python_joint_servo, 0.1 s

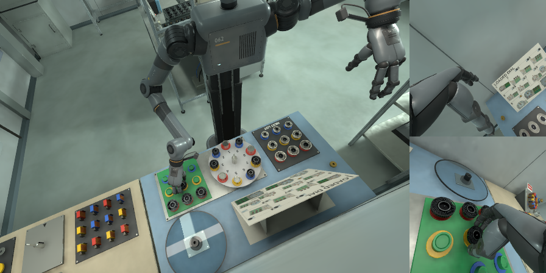R joints -16 43 -19 106 -1 -56 66, 452 -394 4, 0 0 -100, 86 -51 0, 45, tips 16 15 123, 26 76 125, 6 76 125, -14 43 56. L joints 70 99 -41 112 -87 78 -144, 501 252 491, 0 0 -100, -100 0 0, 96, tips 17 13 122, 29 -106 123, 6 -107 125, -13 -40 67. Torso joints 848. Base. Camera 829 -240 932, -55 2 -83, 24 96 -14
right.servo_j([-0.274, 0.747, -0.339, 1.847, -0.012, -0.972, 1.160])
right.gripper.move(0.045)
right.move_thumb(0.016, 0.015, 0.123)
right.move_index(0.026, 0.076, 0.125)
right.move_middle(0.006, 0.076, 0.125)
right.move_ring(-0.014, 0.043, 0.056)
left.servo_j([1.222, 1.732, -0.719, 1.954, -1.525, 1.361, -2.517])
left.gripper.move(0.096)
left.move_thumb(0.017, 0.013, 0.122)
left.move_index(0.029, -0.106, 0.123)
left.move_middle(0.006, -0.107, 0.125)
left.move_ring(-0.013, -0.040, 0.067)
torso.move(0.848)
base.move(0.000, 0.000, 0.000)

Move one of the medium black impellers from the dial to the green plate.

right.servo_j([-0.276, 0.754, -0.337, 1.855, -0.005, -0.971, 1.152])
right.gripper.move(0.055)
right.move_thumb(0.016, 0.011, 0.123)
right.move_index(0.027, 0.082, 0.125)
right.move_middle(0.006, 0.082, 0.125)
right.move_ring(-0.014, 0.042, 0.061)
